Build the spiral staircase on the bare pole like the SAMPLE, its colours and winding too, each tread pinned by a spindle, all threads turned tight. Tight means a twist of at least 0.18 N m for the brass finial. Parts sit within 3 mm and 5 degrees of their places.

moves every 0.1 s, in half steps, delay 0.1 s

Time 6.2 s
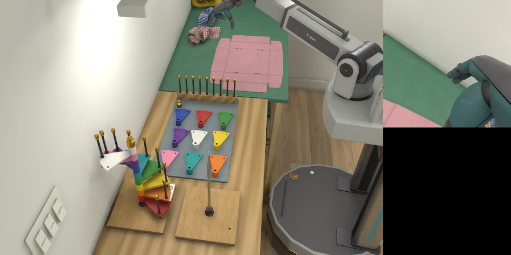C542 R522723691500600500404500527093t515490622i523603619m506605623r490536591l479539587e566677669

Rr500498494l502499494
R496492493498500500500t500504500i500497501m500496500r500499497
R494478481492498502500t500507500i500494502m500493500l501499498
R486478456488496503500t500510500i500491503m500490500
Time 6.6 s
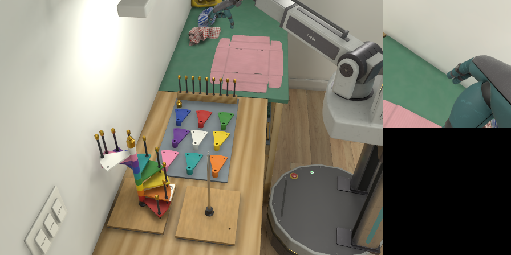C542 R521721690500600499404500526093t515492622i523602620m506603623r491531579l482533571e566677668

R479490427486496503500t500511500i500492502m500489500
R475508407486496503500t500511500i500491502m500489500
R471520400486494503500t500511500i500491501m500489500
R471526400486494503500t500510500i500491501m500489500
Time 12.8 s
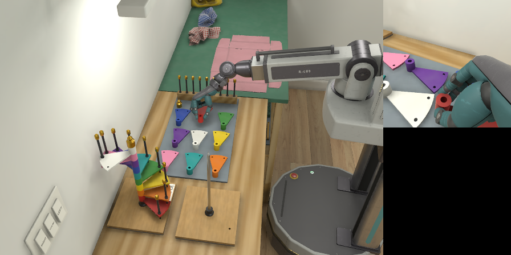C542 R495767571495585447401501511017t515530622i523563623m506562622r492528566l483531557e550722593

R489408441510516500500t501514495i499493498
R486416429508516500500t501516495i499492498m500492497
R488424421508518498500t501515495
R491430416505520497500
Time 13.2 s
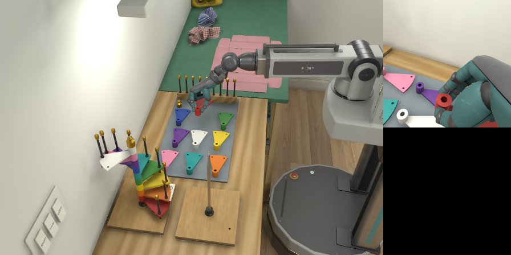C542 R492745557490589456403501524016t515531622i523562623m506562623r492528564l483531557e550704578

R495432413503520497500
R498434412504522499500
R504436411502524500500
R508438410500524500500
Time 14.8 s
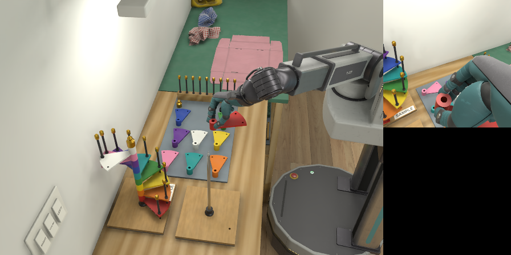C542 R507694477462590482457500590016t515531622i523562623m506562622r492528564l483531557e557659484

R512492409500528498500
R507500431500518498500
R501504461500510498500
R499502486t500512496i499493498m500494497l501500500
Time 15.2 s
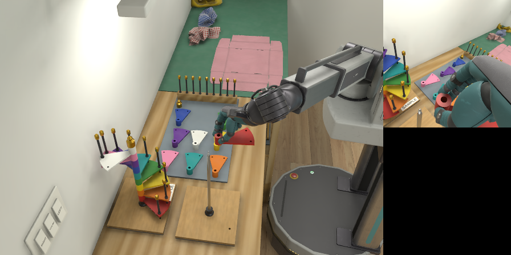C542 R510693459459591489474500597016t515531622i523562623m506562622r492528564l483531557e555656460

Rt500509497i500495499m500495498
R499500504
hold
hold
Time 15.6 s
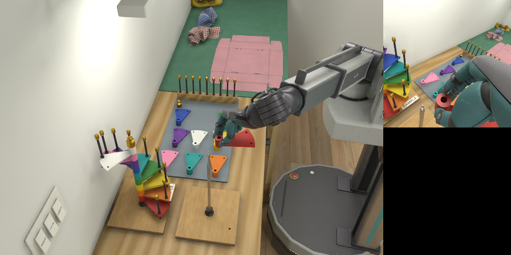C542 R510693458459591489475500597017t515530622i524562623m507562622r492528564l483531556e555656457

hold
R497500505
hold
R497498503
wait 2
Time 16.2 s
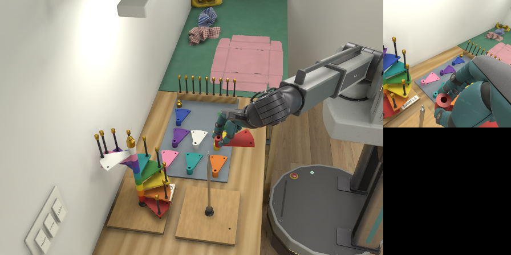C542 R509693458460591489475500597017t514530622i524562623m507562622r492528564l483531556e555656457

R497500503t502512496
R483504498498500502500
R468510495497500503500
R463516492497500503500
R466522493499500504500
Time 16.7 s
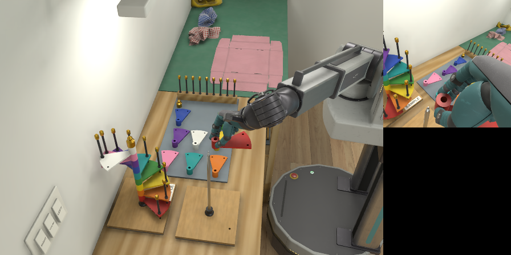C542 R507694457459590489475501597017t515530622i524562623m507562622r492528564l483531556e552657457

R479528497498500502500
R492534502
R498534502
R498538502
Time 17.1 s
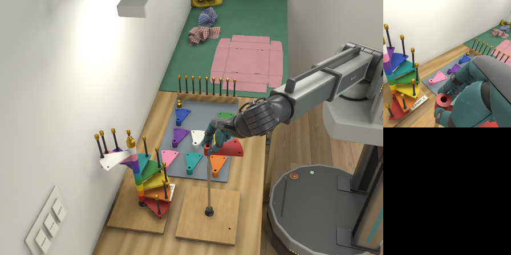C542 R501700456457589488475501597017t515530622i524562623m507562622r492528564l483531556e549663456

R498554502
R498570502
R498584502
R498590502t501511497
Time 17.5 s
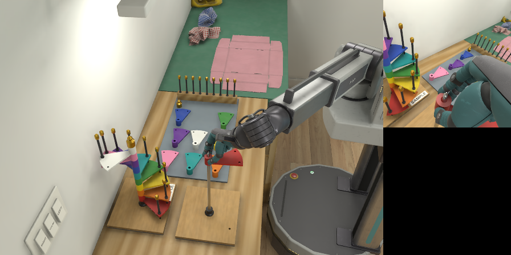C542 R502710456457589488475501597017t515530622i524562623m507562622r492528564l483531556e549673456

R498590502
R498590502
R498590502
R498590502500500500500
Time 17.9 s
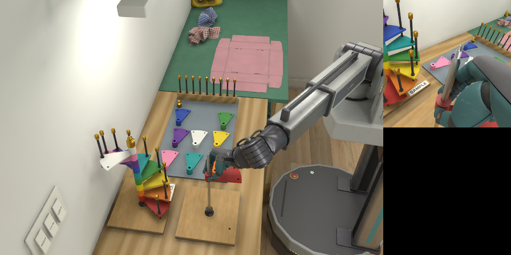C542 R502732456457589488475501597017t515530622i524562623m507562622r492528564l483531556e549690456

R498590502t501513496
R498592502t501512496
R498590502
R498584502
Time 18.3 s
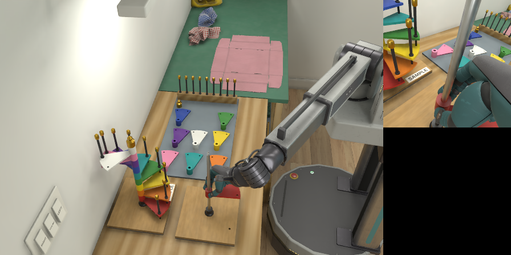C542 R501750456456589488475501597017t515531622i524562623m507562622r492528564l483531556e549708456

R498566502t502514496i498494499m499494498
R498546502t501512496i499495499
R499524504t501511497m500495498
hold
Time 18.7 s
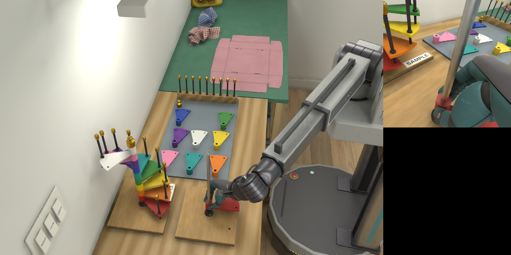C542 R501767456456589488475501597017t515531622i524563623m506562623r492528564l483531556e549721456

hold
hold
R498498502t501506498i499498499m500498499
R498496502t500501500i500501500m499500500r500500499
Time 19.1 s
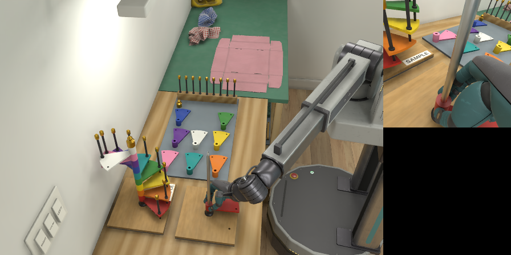C542 R501768456457589488475501597017t515530622i524562623m507562622r492528564l483531556e549721456

Rt500499500m500501500r500500499
Ri500501500r499500500
Rt500499500i500501500m500501500r499500500
Ri500501500m500501500r500501500
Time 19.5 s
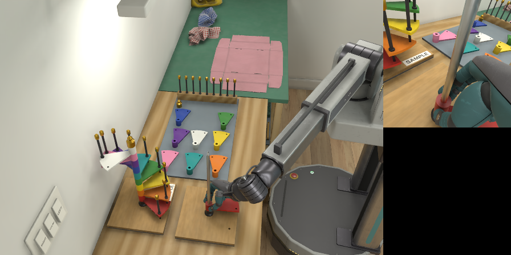C542 R501768456457589488475501597020t515528622i524563623m506563623r492528564l483531556e549721456

Rt500495500i500505500m500505500r500500501l500500501
Rt500493500i500509500m500509500r500501505l499500505
Ri500508500r499501506
Rt500498500l500501509
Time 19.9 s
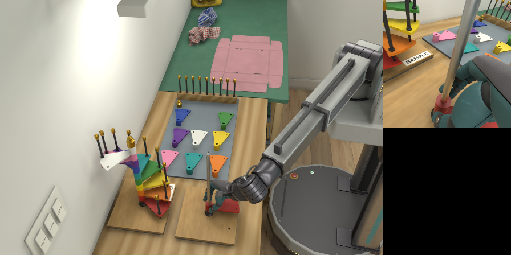C542 R501768456457589488475501597032t514523622i524570623m506570623r492529568l482531559e549721456

Rr499502508l500501507
R500498500l500502505
Rr500501503l500501502
Rr500501502l500501504
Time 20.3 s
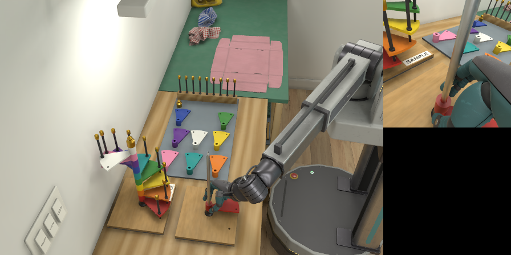C542 R502768456457589488475501597036t514522622i524573623m506573623r491531576l482532567e549721456

R498500502l500500504
Rl500500502
R507494505l500500501
R523480509l500500501
R536470525500504498500
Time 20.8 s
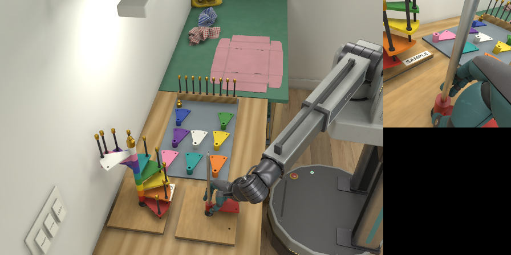C542 R502767456457589488475501597036t514522622i524573623m506573623r491532578l482532569e550721456

R542464548501510494500
R539464571502514489500
R531470589502514489500
R525474599502512489500
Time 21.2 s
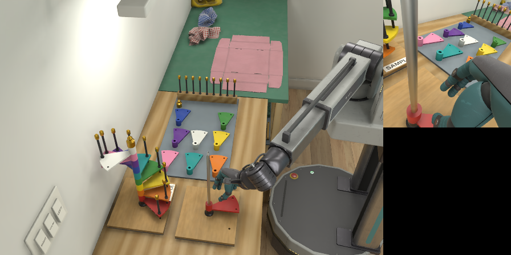C542 R511760465460591491481502598036t514522622i524573623m506573623r491532578l482532570e556714463

R519478602502512489500
R513480604502512491500
R511482604502512491500
R509484605502514489500
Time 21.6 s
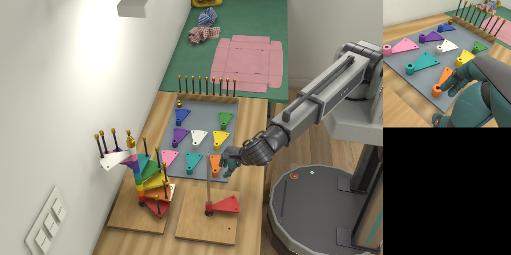C542 R516755487465594495490502599036t514522622i524573623m506573623r491532578l482532570e557708481

R507484605502514489500
R507484605500512490500
R507484605500512490500
R506482605502514489500
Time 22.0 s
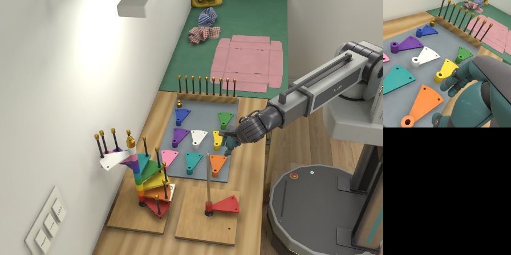C542 R518752509472596497499503600036t514522622i524573623m506573623r491532578l482532570e556704499

R506484605502514489500
R506484605500514490500
R506482605500514490500
R507482605500514492500
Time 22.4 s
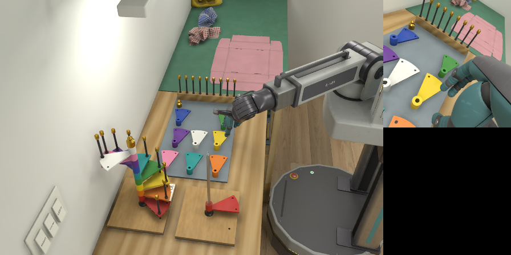C542 R520748532480598499510503599036t514522622i524573623m506573623r491532578l482532570e553700518

R507484605500514492500
R509484605500514492500
R509482605500512492500
R511482604500512492500
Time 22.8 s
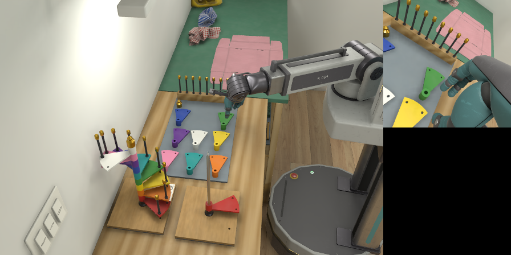C542 R523745555486599500520503598036t514522622i524573623m506573623r491532578l482532570e551696536

R513484604500512492500
R515486603498512492500
R516486605498512492500
R516488607501512494500
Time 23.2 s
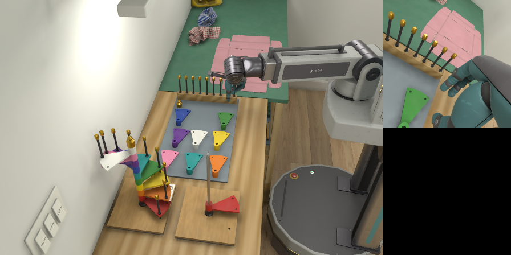C542 R526741577492600499529503596036t514522622i524573623m506573623r491532578l482532570e550693555

R518490605501512496500
R520494604499512496500
R521500602499512494500
R517510584499510496500
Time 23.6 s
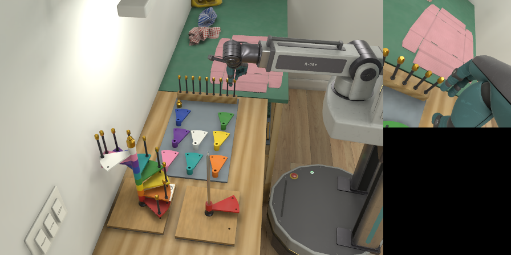C542 R531739599496600498537503593036t514522622i524573623m506573623r491532578l482532570e551691573

R510522555501508496500
R505520530502506498500
hold
hold
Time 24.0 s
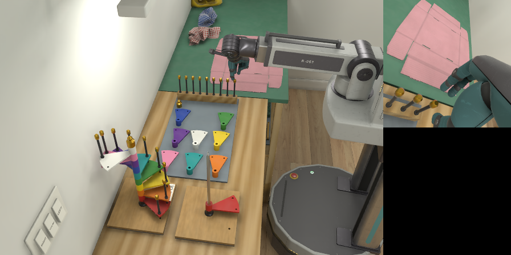C542 R534742612499600497543503590036t514522622i524573623m506573623r491532578l482532570e551693584

R498502500
hold
hold
R498514502t501503500i500498500m500499500
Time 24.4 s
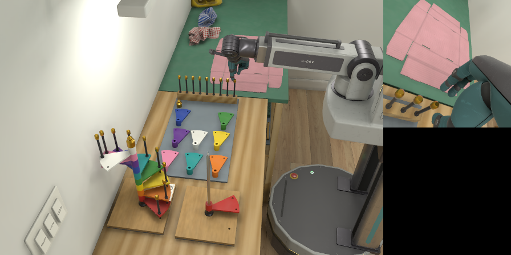C542 R534742612499600498543503590036t514522622i524573623m506573623r491532578l482532570e551694584

R499526504t501506500i500494500m500495500
R499528504
R498524502t500505500i500494500m500495500
R498518500t500505500i500495500m500495500
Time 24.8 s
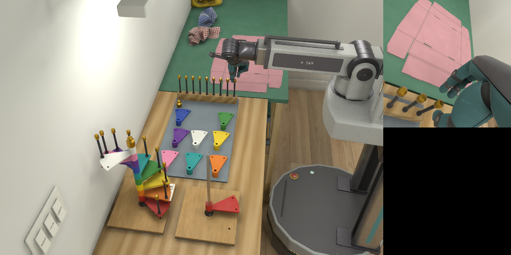C542 R534746613499600498543503590029t515526622i524569623m506570623r491532578l482532570e551697584

R498510500m500495500
Rt500504498i499497499m500498499r500499499
R498502502t500501500i500499500m500499500r500499500
hold
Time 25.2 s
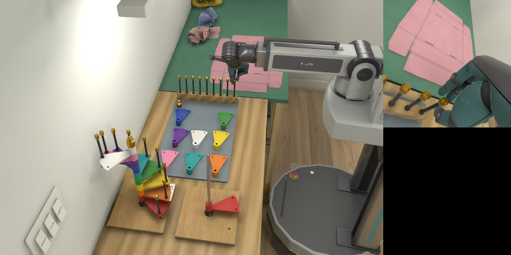C542 R534749613499600498543503590017t515532622i524563623m506564623r491532578l482532570e551699584

hold
Rt500501500i500499500
Rt500505500i500495499m500496500
Ri500494499m500495500r500500499
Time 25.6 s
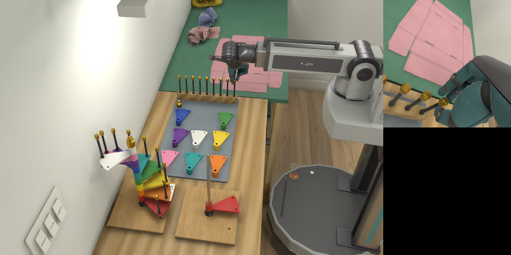C542 R534749613499600498543503590016t515532622i524562623m506563623r491531579l482532570e551699584

Rt500505500m500495500
Rt500505500i500497499m500495500
Rt499500500i500495499m501500500
Rt500502499i499500500m500499499
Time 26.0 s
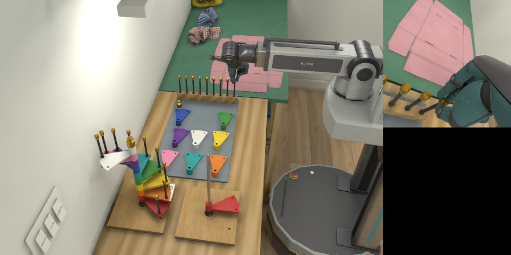C542 R534749613499600498543503590007t515536623i524557622m506559623r491531578l482532570e551699584

Rt500507497i499499500m500496498r500500499l501500500
Rt501513495i499497499m499494497r500499496l501499497
Rt501510496m499494498l502499496
Rr500499496
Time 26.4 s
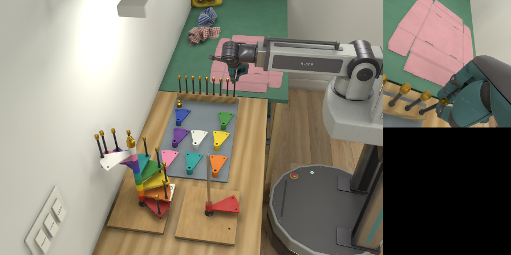C542 R534749613499600498543503590005t515538622i524556622m506559623r491531576l482531568e551699584

Rr500499496l502500496
Rr500499496l501499496
Rr500499496l501499496
Rr500499496l501499496
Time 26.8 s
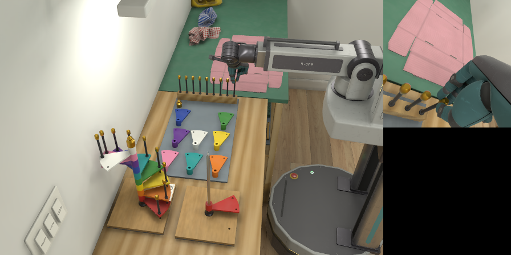C542 R534749613499600498543503590004t516538622i524556621m506558623r492529572l483530563e551699584

Rr500499496
Rr500499496
Rr500499496l500501499
hold
R500496502
R500480502t500508497r500500497l500501499
R498462502
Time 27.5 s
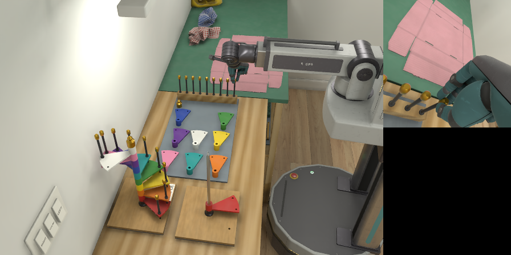C542 R534749613499600498543503590004t516538622i524556621m506558623r492528567l483530558e551699584

R498452498500496498500
R496450491499488496500
R491456469499478494500
R485466444496470493500t501510497i499496499m500493497r500501498
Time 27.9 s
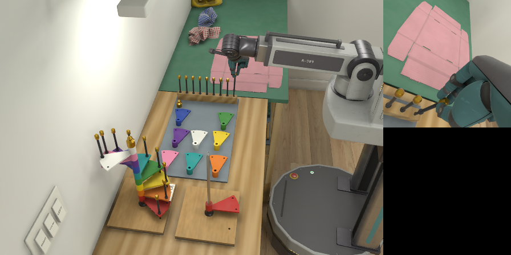C542 R534739612500600497540502592004t515538622i524556621m506559623r492528565l483531557e551691583

R482476422496468493500t501511496i499495499
R479482408499468494500m500492497
R480488404499466494500
R482492402499466494500t501512496
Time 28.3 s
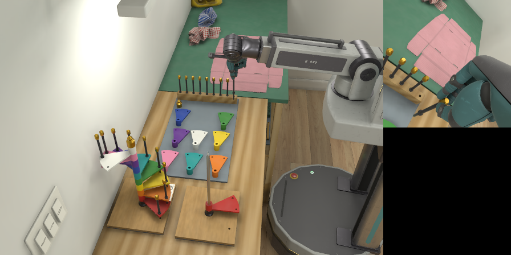C542 R531734598505600497521502598004t515538622i524556621m506558623r492528564l483531557e551687570

R486494401497466497500m500492496r500500498
R486496401497466497500
R488500404498466498500
R491502406500466498500
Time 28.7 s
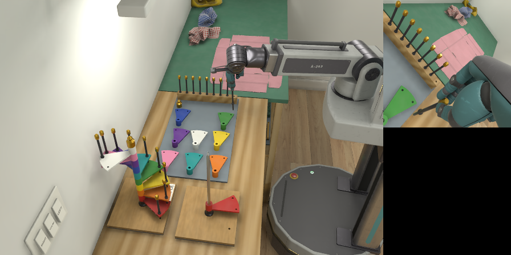C542 R527732574510599499492502600004t515538622i524555621m506558623r492528564l483531557e552685552

R493502407500466498500
R494504411498466498500
R497504415498464500500
R499504414498464500500
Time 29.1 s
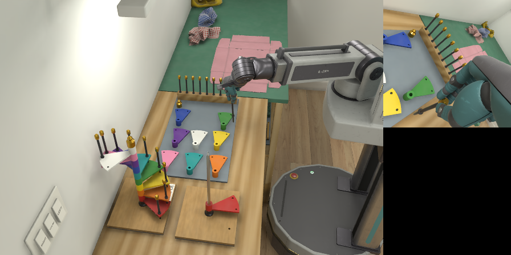C542 R526732555511599502470501595004t515538622i524555621m506558623r492528564l483531557e556686536

R501504414496464501500
R501504416496466501500
R502504418498466500500
R502502418498464500500
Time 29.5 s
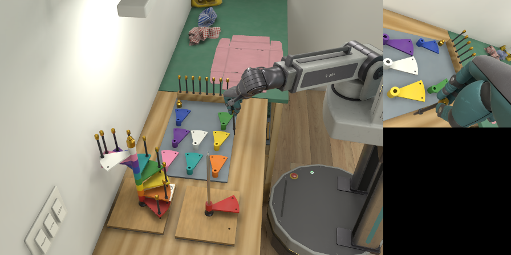C542 R527733534510599505443502582004t515538622i524555621m506558623r492528564l483531557e562686524

R504502417496464501500
R503502415495466503500
R503502413495466503500
R502502409496466501500
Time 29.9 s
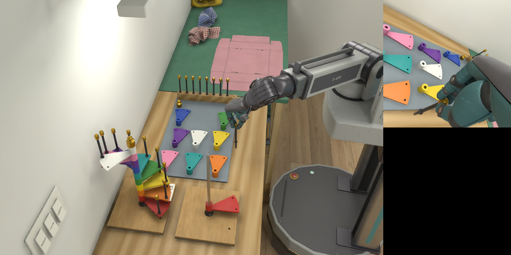C542 R527733518508599506426502567004t515538622i524555621m506558623r492528564l483531557e567686513

R501502407496464501500
R501500405494464501500
R501500403494466501500
R500500402494466501500
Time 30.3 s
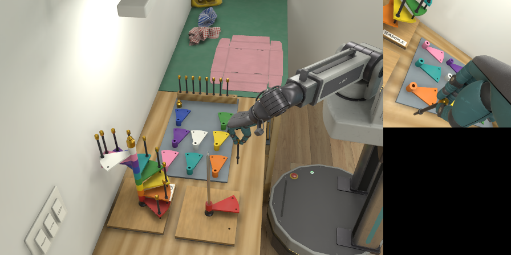C542 R528733495505600506409502542004t515538622i524555621m506558623r492528564l483531557e570686501

R498500402494466501500
R496502402494466499500
R494504403494466499500
R491506408494466501500
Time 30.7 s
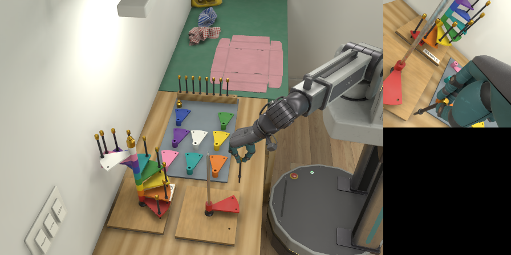C542 R528734473504600504402503518004t515538622i524555621m506558623r492528564l483531557e571686488

R488510421494466501500
R488516439494466499500
R490518465494474499500
R493514487494482499500
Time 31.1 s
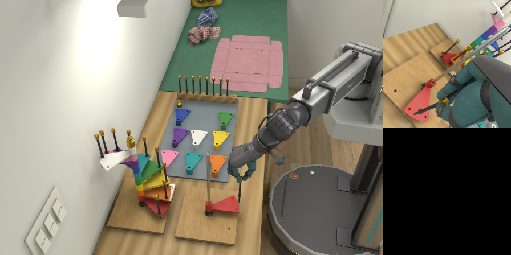C542 R527736455503600503400503493004t515538622i524555621m506558623r492528564l483531557e569688479

R496508499
hold
R497500503
hold
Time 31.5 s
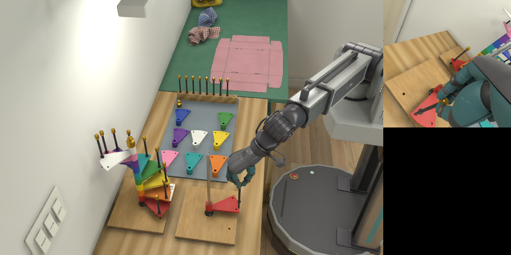C542 R526738453503600501401503484004t515538622i524555621m506558623r492528564l483531557e568690480

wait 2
R495504505500498500500
R492510508
R492512510500500500500
R492510510
